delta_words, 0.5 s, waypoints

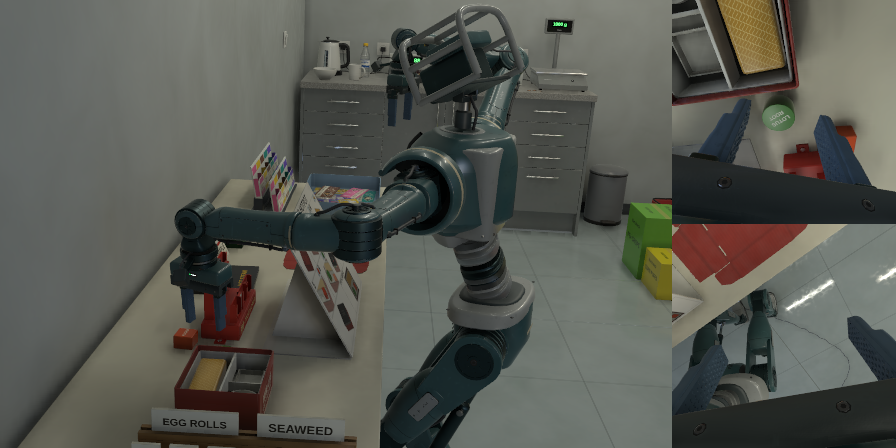R 188 380 2143, 0 100 0, 41 0 91, 110. L -226 646 1390, 5 99 10, -89 0 45, 59. Base. Camera 774, 1 31 95, 100 -4 0

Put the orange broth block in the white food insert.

R right 0 L left 39 down 11 away 70 tipnear 2 cw 36 tipleft 3 B500500500
